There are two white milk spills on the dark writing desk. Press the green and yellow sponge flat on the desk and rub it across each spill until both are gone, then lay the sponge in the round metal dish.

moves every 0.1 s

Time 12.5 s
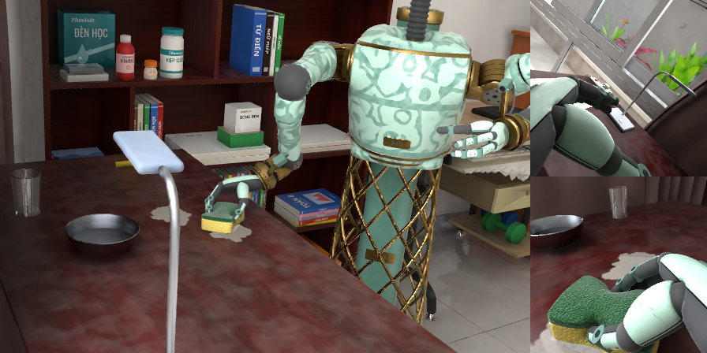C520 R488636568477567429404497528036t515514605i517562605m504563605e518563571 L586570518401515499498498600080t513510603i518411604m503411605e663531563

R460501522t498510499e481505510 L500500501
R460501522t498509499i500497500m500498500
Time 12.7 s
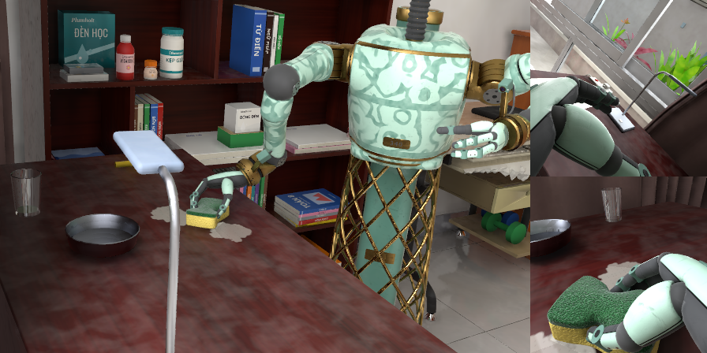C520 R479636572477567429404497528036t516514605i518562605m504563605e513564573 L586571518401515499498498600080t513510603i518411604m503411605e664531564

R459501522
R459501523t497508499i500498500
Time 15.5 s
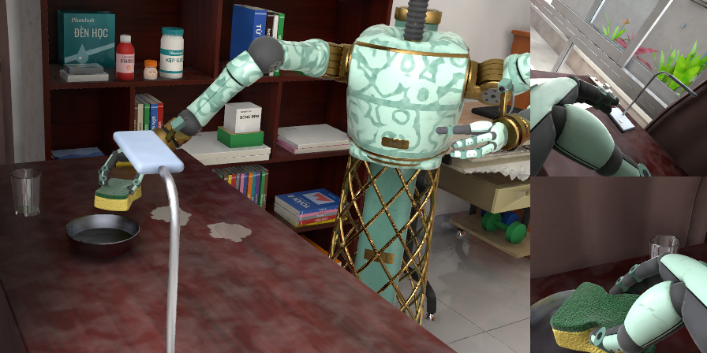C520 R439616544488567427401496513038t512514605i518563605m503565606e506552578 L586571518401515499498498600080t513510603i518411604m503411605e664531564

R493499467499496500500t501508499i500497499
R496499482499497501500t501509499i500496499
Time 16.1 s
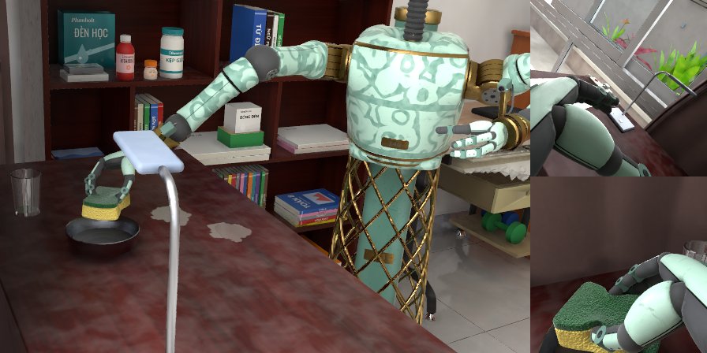C520 R437616534491567426400496508035t513516605i518562605m503565606e504556579 L586570518401515499498498600080t513510603i518411604m503411605e664531564

Rt500506499i500498499m501496499
R501500500t500504500i500499500
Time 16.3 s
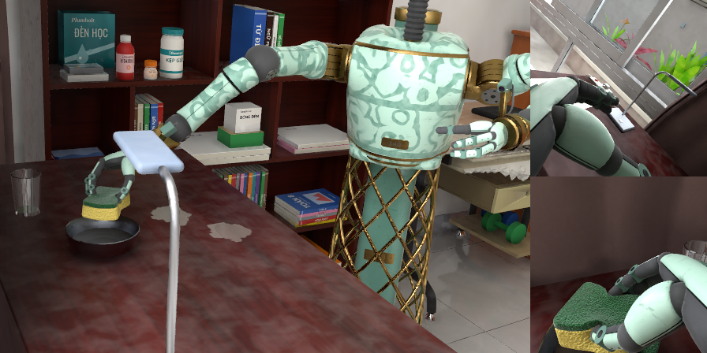C520 R437616534491567426400496508035t513516605i518562605m503565606e504556579 L586571518401515499498498600080t513510603i518411604m503411605e664532564

R501504496m500497500
R501509492
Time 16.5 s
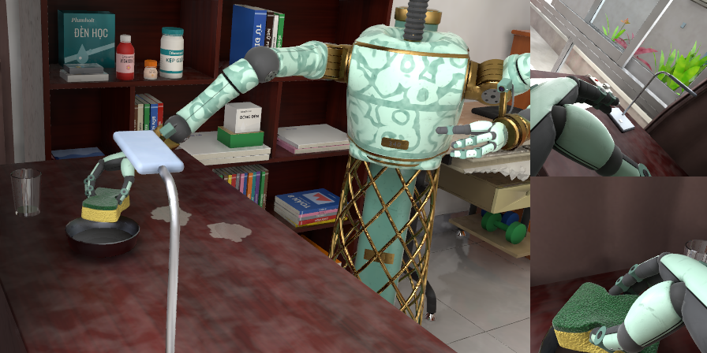C520 R436617533491567426400496508037t512514605i518563605m503565606e504557579 L586571518401515499498498600080t513510603i518411604m503411605e664532564

R501516489500500499500t500505500i500498500
R501522490t500505499
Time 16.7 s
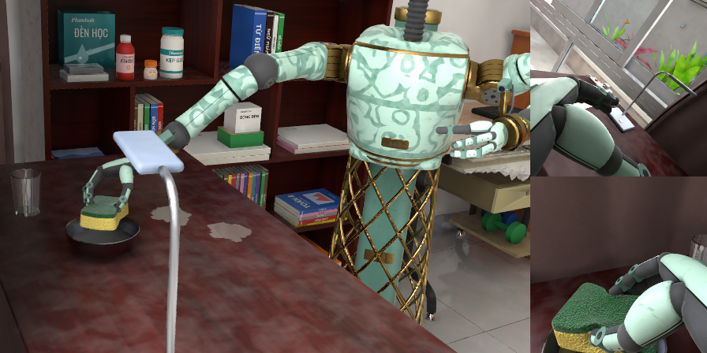C520 R436621531492567426400497508039t512513605i518564606m503566606e503561579 L586571518401515499498498600080t513510603i518411604m503411605e664532564

R501522495i500498500
R502518499
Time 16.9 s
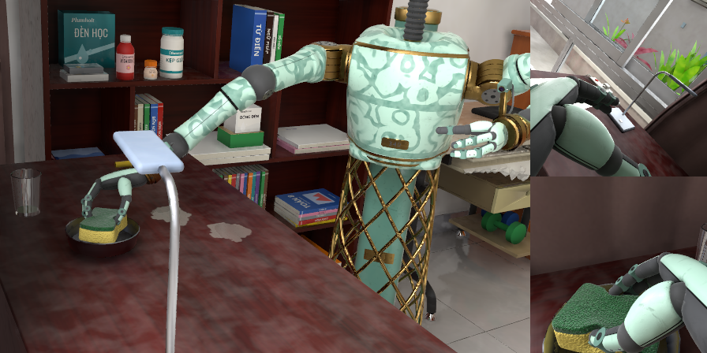C520 R436626529492567426400497508039t512513605i518564606m503566606e503567580 L586571518401515499498498600080t513510603i518411604m503411605e664532564

R502514501t501507500
R502511502t501509499i500496499
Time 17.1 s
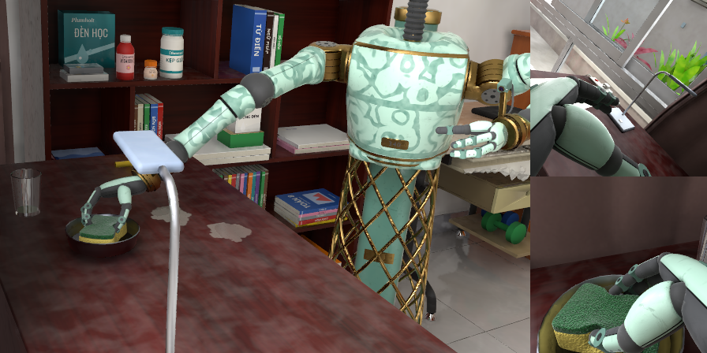C520 R436630529492567426400497508039t512513605i518564606m503566606e503571581 L586571518401515499498498600080t513510603i518411604m503411605e664531564

R503506502t501510499m501495498
Rt500509499
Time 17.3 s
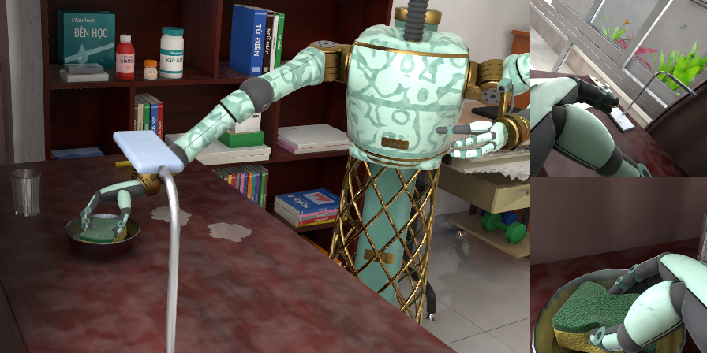C520 R436631529492567426400497508038t513514605i518563605m503565606e502573582 L586570518401515499498498600080t513510603i518411604m503411605e664531564

Rt500507499m500496499
Rt500506499i499498500
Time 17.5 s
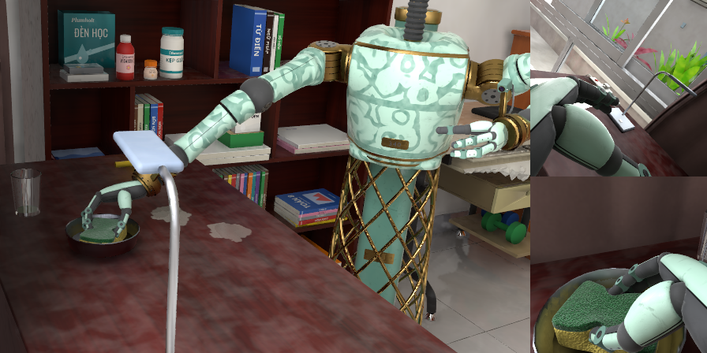C520 R436631529492567426400497508037t513515605i518563605m504565606e503573582 L586571518401515499498498600080t513510603i518411604m503411605e664532564

Rt500505499
hold
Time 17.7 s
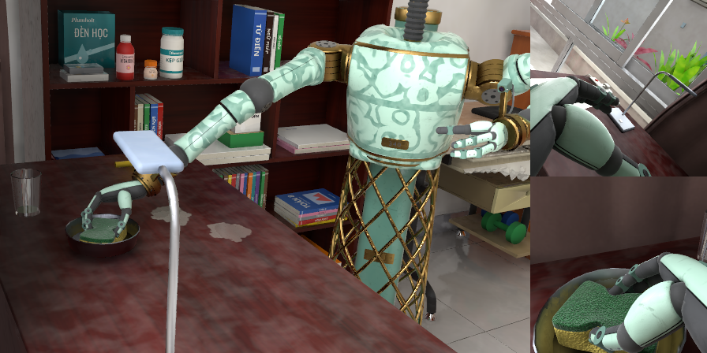C520 R436631529492567426400497508038t513514605i518563605m503565606e503573582 L586571518401515499498498600080t513510603i518411604m503411605e664532564

hold
R502498503t500508499i500496499
